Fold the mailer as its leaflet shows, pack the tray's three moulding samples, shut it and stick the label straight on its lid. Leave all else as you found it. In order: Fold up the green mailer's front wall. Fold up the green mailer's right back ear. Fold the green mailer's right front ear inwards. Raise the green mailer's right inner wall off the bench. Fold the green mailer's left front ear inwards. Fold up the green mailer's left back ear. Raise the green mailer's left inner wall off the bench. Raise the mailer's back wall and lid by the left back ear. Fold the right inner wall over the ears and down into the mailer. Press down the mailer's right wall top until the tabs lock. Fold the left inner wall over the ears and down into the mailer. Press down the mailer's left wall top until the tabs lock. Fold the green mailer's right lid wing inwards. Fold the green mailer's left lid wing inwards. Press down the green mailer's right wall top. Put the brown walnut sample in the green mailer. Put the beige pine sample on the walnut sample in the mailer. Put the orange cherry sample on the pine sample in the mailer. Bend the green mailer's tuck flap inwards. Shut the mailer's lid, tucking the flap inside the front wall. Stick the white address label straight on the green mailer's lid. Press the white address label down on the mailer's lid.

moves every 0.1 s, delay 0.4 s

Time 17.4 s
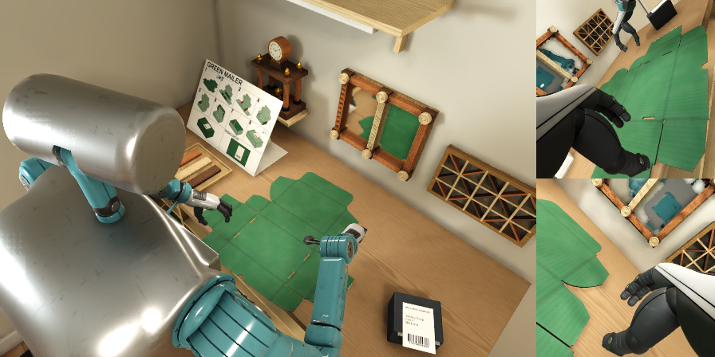C547 R559734402512598515563481575055t515512624i521582626m504582625e521695305 L456734426519598502402519491056t516489625i521418626m504418625e354683408

Le517518471
hold
hold
hold
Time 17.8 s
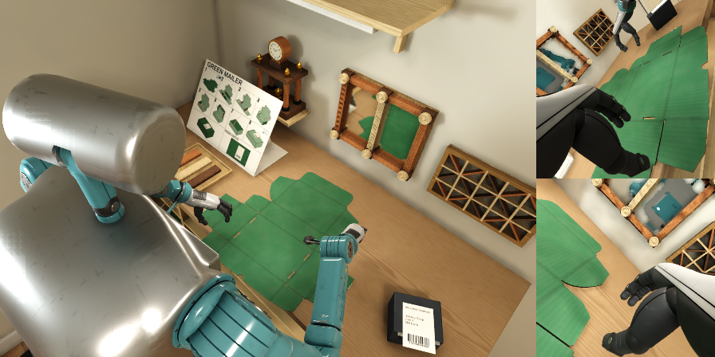C547 R559734402512598515563481575055t515512624i521582626m504582625e521695305 L456734426519598502402519491055t515489625i521418626m504418625e357691397

hold
R501500500e491503504
Re481508508 Le502501497
Re476510510
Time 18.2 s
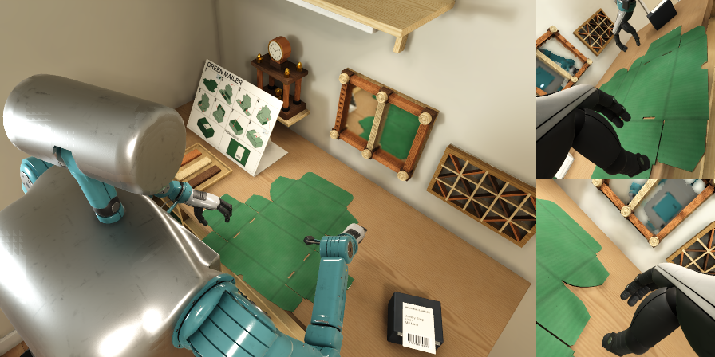C547 R559734402512598515563481575055t515512624i521582626m504582625e521695305 L456734426519598502402519491055t515489625i521418626m504418625e362695390

Re477508510
hold
hold
hold
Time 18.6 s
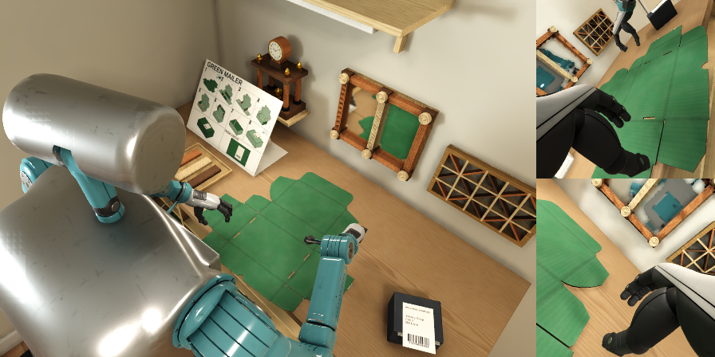C547 R559734402512598515563481576055t515512624i521582626m504582625e517696306 L456734426519598502402519491055t515489625i521418626m504418625e362695390

hold
hold
Ri500501500m500499500
Rt501494501i499507501m500488495
Rt500486501i496515500m501470480
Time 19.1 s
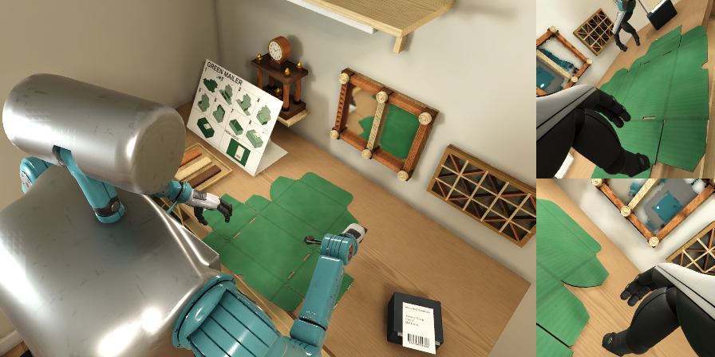C547 R559734402512598515563481576055t515512624i521582626m504582625e511698309 L456734426519598502402519491055t515489625i521418626m504418625e362695389

Rt501482500i495517499m501466462
Rt500483498i495515498m501477458
Rt500489498i497509498
Ri499504499m501498488
Rm501499495
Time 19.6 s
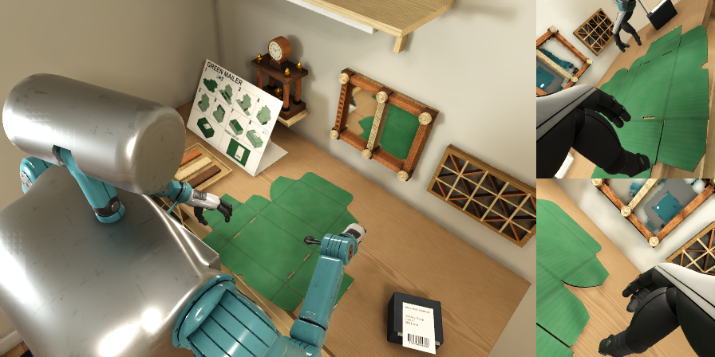C547 R559734402512598515563481576059t515502625i519593626m505559612e511698309 L456734426519598502402519491055t515489625i521418626m504418625e362695389

hold
R492501497t500505501i500495501 L512500499500504502500
R479503491501498499500t500511501i500489501e496504483 L533501497500510504500
R469505487501497499500t500514501i500488501e492506475 L549501495501515506500
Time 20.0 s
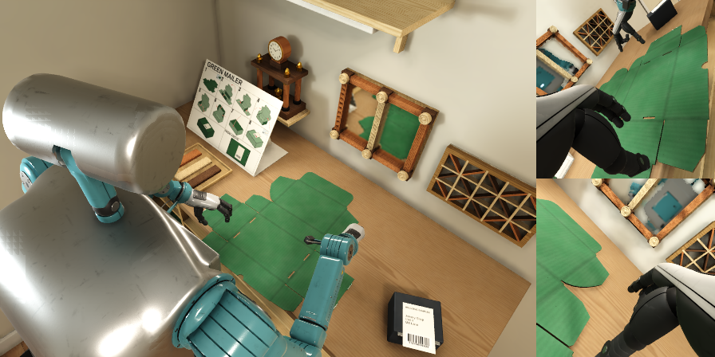C547 R559734402512598515563481575071t515488623i515604624m506544576e511698309 L456734426519598502402519491055t515489625i521418626m504418625e362695389

R467506486501496499500t500513496i500492498 L555500494501516507500
R466505486502497499500t500511491i500491490 L555499494501516508500
R465505486502497499500t500513483i500489483 L554500494501516507500
R465505486501497499500t501509489i500492489 L550506493501515506500
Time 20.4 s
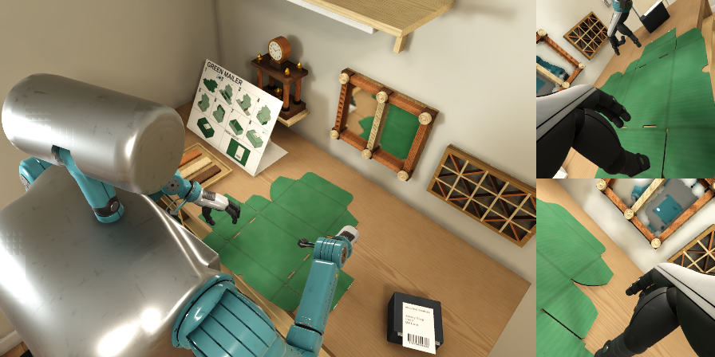C547 R553734399513598516561480576058t515496624i515595626m506543574e510699306 L465734426515599500401515500055t515489625i521418626m504418625e368697393

R466505485501496500500t500505499i501495498m500500499 L544517491501513505500
R466505485502496500500t500501497i500500497m500501500 L531523492501508503500e533489511
R466505486502497499500t499501499i500498499 L515522496500503501500e512491512
R465505486501497499500t500507496i501493497m500500498 L502519500e501495508
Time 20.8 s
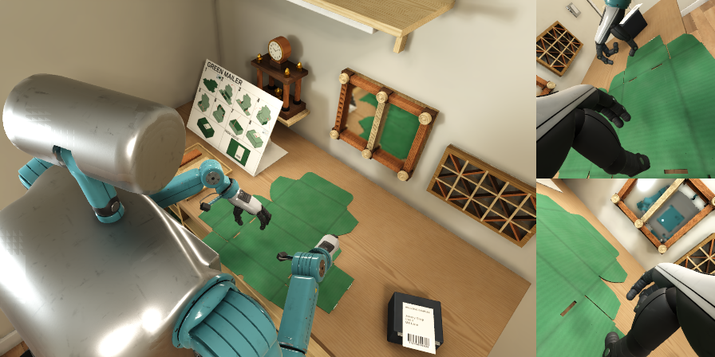C547 R539737393514597519557477579033t516513612i515580613m506543574e502702296 L487735423504600500403504524055t515489625i521418626m504418625e393697406

R465505486501497499500t501512497i502488497m500500497e488497478 L498518500e499500501
R466506485501497499500t500497500i500503500m500500501e492496478 L499513500
R467506486501497499500t500495498i499506498e487496479 L498513499500500501500
R467506487501497499500t500493499i499507499e480496481 L497513500t499496500i500501500m500501500
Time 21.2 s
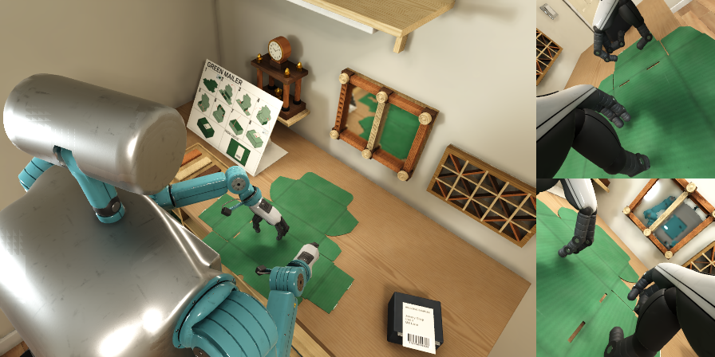C547 R524739387514597522553474581029t516516609i516577611m506544574e493703287 L498743420500600500406500533055t515489625i521418626m504418625e408693411

R466506487502496499500e477494481 Lt499491500i500503500m500502500
R467506486502496499500e477493481 Li500504500
R467505487501497500500e485492482
R474504490501498500500e494494487 Li500503500
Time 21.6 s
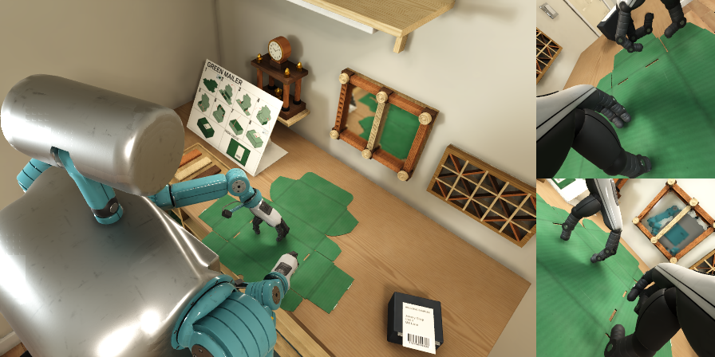C547 R510740381514596524549472583027t516518607i516576608m506544574e487701278 L499744420500600500406500533057t516491625i521420625m504419625e409692411

R487502495
Lt499492500
hold
Li500502500
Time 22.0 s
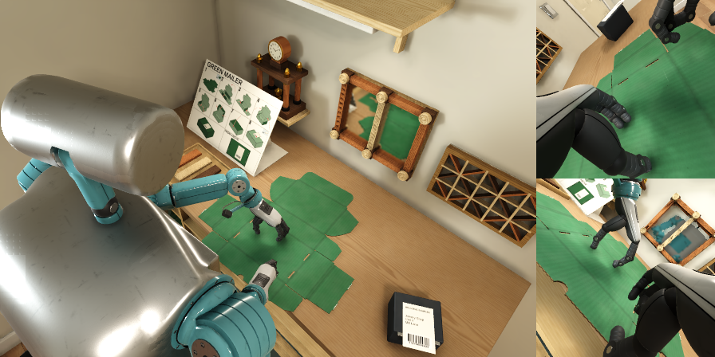C547 R495743375514595527545469584029t516516607i516577608m506544574e478698270 L499744420500600500406500533056t516491625i521420625m504420625e409692412

Lt499493500
hold
R502501502
Lm499500500
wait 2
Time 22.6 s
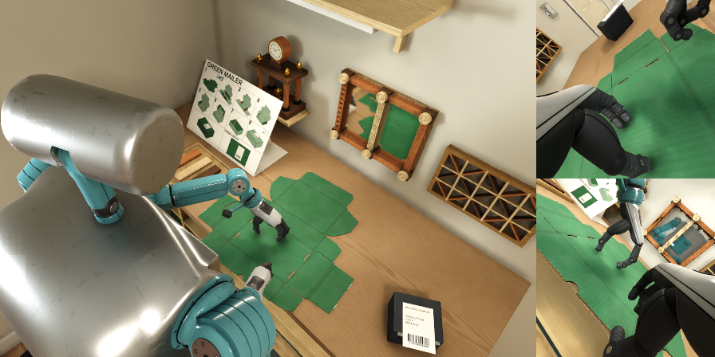C547 R494743374514595528544469584029t516516607i516577608m506544574e478697268 L499744420500600500406500533056t516491625i521420625m504420625e409692411

R502511501505500497500
R502521502509501495500e485497498
R501522503507500496500e492500501
R503515506e504503505
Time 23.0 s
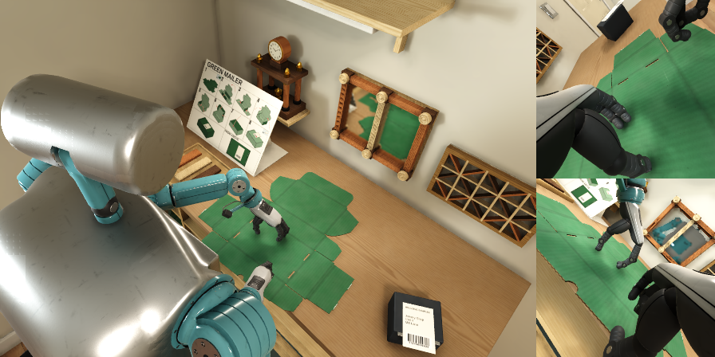C547 R494743375514595528544469584029t516516607i516577608m506544574e478698268 L499744420500600500406500533056t516491625i521420625m504420625e409692412

R509507511e515506509 Lm501500500
R512500514e518506511 Li500502500
R510490511499500501500
R506480507498500502500
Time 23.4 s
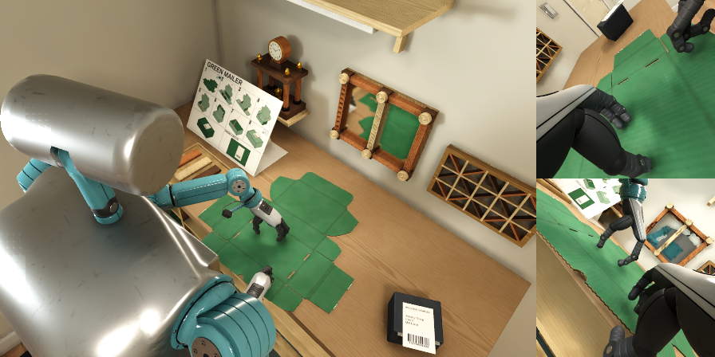C547 R495750376519591536542459581029t516516607i516577608m506544574e475697268 L499744420500600500406500533056t516491625i521420625m503420625e409692412

R506474508496500502500
R510471512495500503500
R515472520495500503500
R519476525495500503500t499502499 Lt499494499i500502500
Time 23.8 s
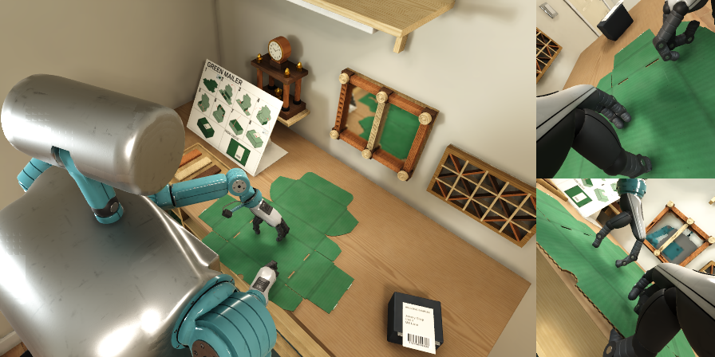C547 R498748380519592535543460581030t516516607i516577608m506544574e481699272 L499744421500600500406500533056t517491625i521420625m504420625e409692412

R522486529494500503500 Lm500499500
R524496531494500503500t499503499 Lt499495500i500501500
R523506528494500503500t499503498
R520513524495500503500e518500528 Lt499496500
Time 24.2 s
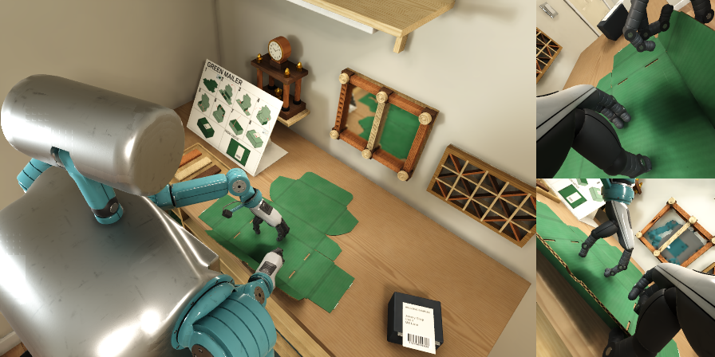C547 R503738385515594529544467583031t516514608i516577608m506544574e488701276 L499744421500600500406500533056t517491625i521419625m504420625e409692412

R516516519497500502500e515499521 L496513499i500501500
R512515514498500501500e514498515 Lt499497500
R508510509
R506509505t501500500 Li501500501
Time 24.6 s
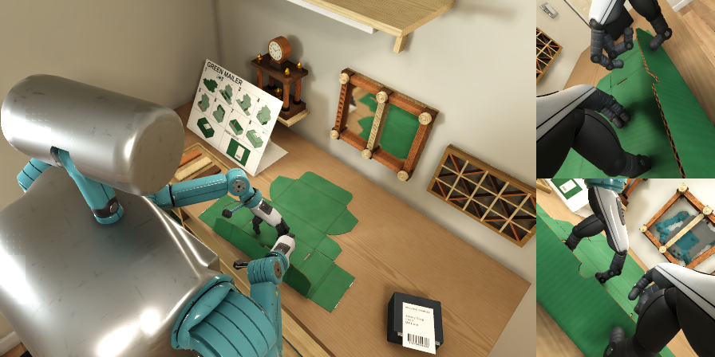C547 R511737395511597521545476586030t516516607i516577608m506544574e497703290 L499744421500600500406500533056t516490624i521419625m504420625e409692411

R504508503 Lm500499501
Lt500498501
Rt501500500
hold
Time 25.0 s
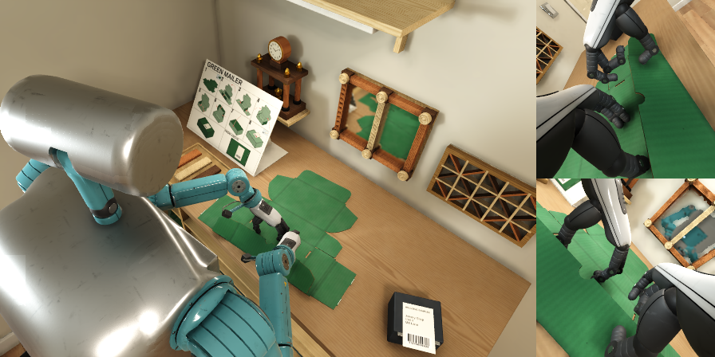C547 R514740399509598518546479587028t515517606i516577608m506544574e502702296 L499745421501600501406500533055t515490624i520419625m504420625e409692412

Rt501499500
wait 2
R502490500500495499500 Li501500500
R503475498500489499500
R511473501500484499500t501499500
R520482504500482498500
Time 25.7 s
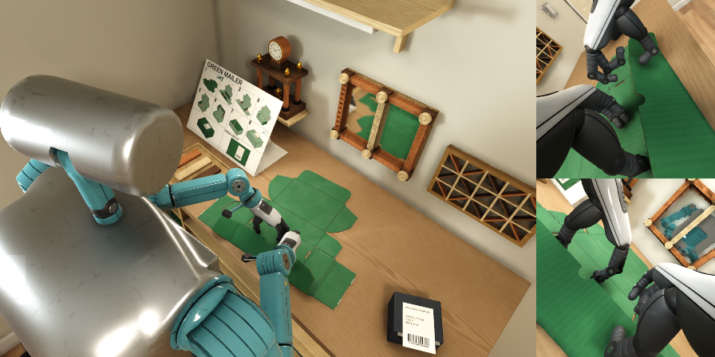C547 R514740399509598518546479587029t515517606i516577608m506544574e502702297 L499744421501600501406500533055t515489625i520419625m504420625e409692412

R527493508500482498500 Lt500497500
R530502511500482499500t499500500
R531505512500482499500
R531505511500482499500
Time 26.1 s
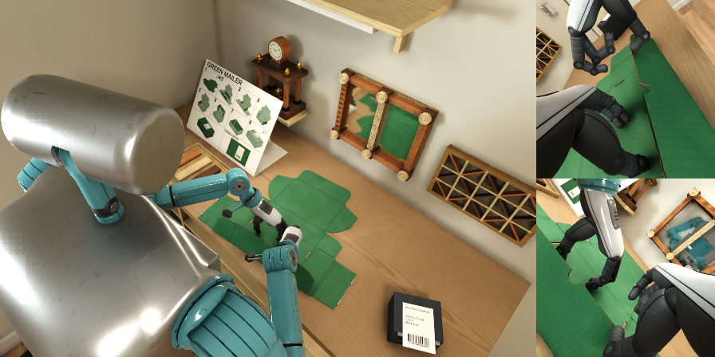C547 R515733399508598519533479592029t517516607i516577608m506544574e511700295 L499744421500600501406500533055t515490625i520420625m505420625e409692412

R531505510499482499500 Lt500498500
R531506510499482499500
R531506510500482499500
R531506510500482499500
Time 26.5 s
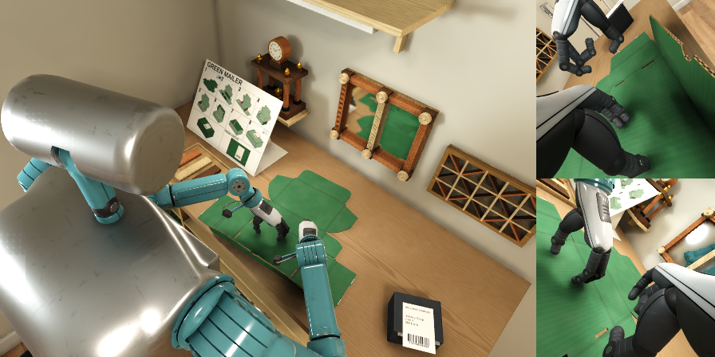C547 R527732403506598521507479597029t516516607i516577608m506544574e528691297 L499744421501600501406500533055t515490624i520420625m505420625e409692412

R531506509499482499500
R529508509499482499500
R523516508500482499500
R516526506500483499500
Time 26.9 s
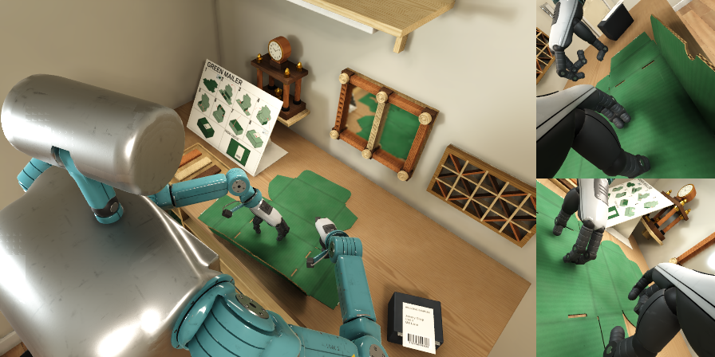C547 R540734407502598521481480596029t516516607i516577608m506544574e541679304 L499744421501600501406500533055t515490624i520420625m505420625e409692412

R508532504500489499500 Li501499500
R501531503
R494521505
R490508507501500500500
